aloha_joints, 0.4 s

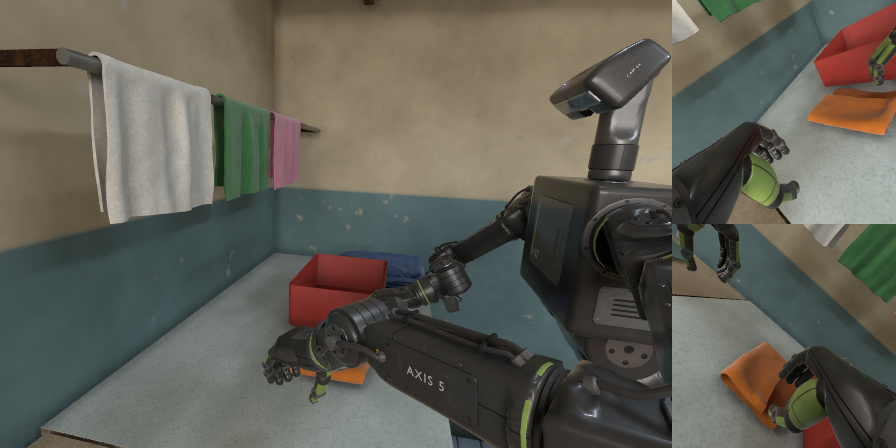R joints 43 27 -80 126 -10 -88 74, 421 -12 80, 38 6 -92, 91 17 38, 39, tips 15 20 124, 21 74 125, 4 74 126, -13 75 121, -28 76 110. L joints 66 71 -78 108 80 -33 6, 500 250 122, 12 -19 -97, -83 52 -21, 40, tips 15 -19 124, 21 -74 125, 4 -74 125, -13 -75 121, -28 -76 110. Torso joints 463. Base. Camera 347 701 487, 23 -95 -21, -97 -24 4
[1.151, 1.234, -1.366, 1.889, 1.388, -0.572, 0.110, 0.41, 0.015, -0.019, 0.124, 0.021, -0.074, 0.125, 0.004, -0.074, 0.125, -0.013, -0.075, 0.121, -0.028, -0.076, 0.110, 0.751, 0.476, -1.396, 2.206, -0.172, -1.539, 1.292, 0.41, 0.015, 0.020, 0.124, 0.021, 0.074, 0.125, 0.004, 0.074, 0.126, -0.013, 0.075, 0.121, -0.028, 0.076, 0.110, 0.463, 0.000, 0.000, 0.000]

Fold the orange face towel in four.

[1.123, 1.267, -1.361, 1.936, 1.271, -0.534, 0.265, 0.41, 0.015, -0.019, 0.124, 0.021, -0.074, 0.125, 0.004, -0.075, 0.125, -0.013, -0.075, 0.121, -0.028, -0.077, 0.110, 0.660, 0.480, -1.438, 2.124, -0.347, -1.552, 1.409, 0.41, 0.015, 0.020, 0.124, 0.021, 0.074, 0.125, 0.004, 0.074, 0.126, -0.013, 0.075, 0.121, -0.028, 0.076, 0.109, 0.463, 0.000, 0.000, 0.000]
